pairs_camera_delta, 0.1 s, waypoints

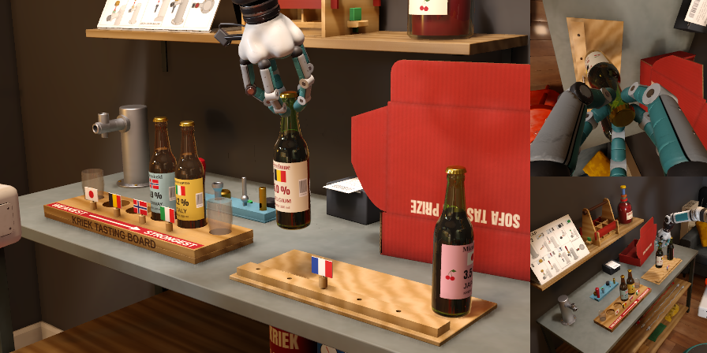R 38 -121 1287, 28 85 45, 96 -24 -15, 22, tips 0 -19 147, 18 -6 147, 11 16 146, -11 15 147, -19 -6 147. Camera 510, -2 -97 -24

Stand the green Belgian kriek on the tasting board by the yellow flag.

position x=-84 y=-22 z=+52 rotation rx=+0.9 ry=+1.0 rz=-0.1 grip=-14 thumb thumb_x=+0 thumb_y=+13 thumb_z=-7 index index_x=-18 index_y=+6 index_z=-10 middle middle_x=-9 middle_y=-15 middle_z=-10 ring ring_x=+11 ring_y=-15 ring_z=-10 little little_x=+19 little_y=+6 little_z=-11
